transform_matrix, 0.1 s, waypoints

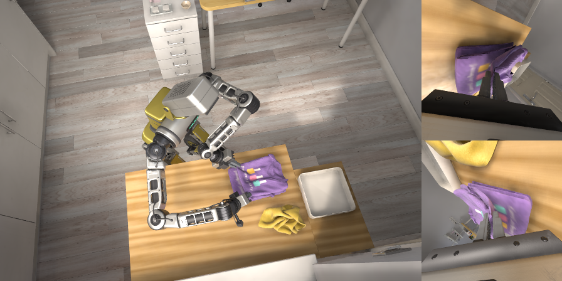R 500 -144 100, 21 70 -69, -48 -54 -69, 7. L 382 -41 101, 67 29 -69, 48 54 69, 7. Base. Camera 563 -472 1459, -25 32 -91, 85 53 -4
right matrix: 0.853 -0.479 0.207 0.500 -0.473 -0.542 0.695 -0.144 -0.220 -0.691 -0.688 0.100; gripper: 0.007
left matrix: -0.574 0.478 0.665 0.382 0.788 0.543 0.289 -0.041 -0.223 0.690 -0.689 0.101; gripper: 0.007
base: 0.000 0.000 0.000

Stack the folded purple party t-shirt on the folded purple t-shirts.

right matrix: 0.855 -0.481 0.194 0.492 -0.468 -0.553 0.690 -0.154 -0.224 -0.681 -0.698 0.082; gripper: 0.006
left matrix: -0.566 0.479 0.671 0.375 0.794 0.535 0.288 -0.050 -0.221 0.696 -0.684 0.084; gripper: 0.005
